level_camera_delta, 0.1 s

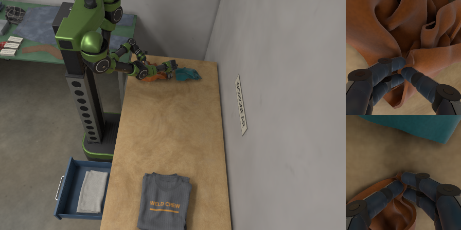R 127 1613 1508, 11 99 9, 46 3 -89, 0, tips 0 -9 145, 12 6 146, -12 5 146. L -72 1577 1548, 34 91 -23, 75 -41 -52, 0, tips 0 5 146, 12 -6 147, -12 -5 146. Base. Camera 2432, 8 82 57, 99 -10 0

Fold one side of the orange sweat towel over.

R500501500t500528483i500477488m500478488 L500500500t500470481i500525486m500520489 B500500500
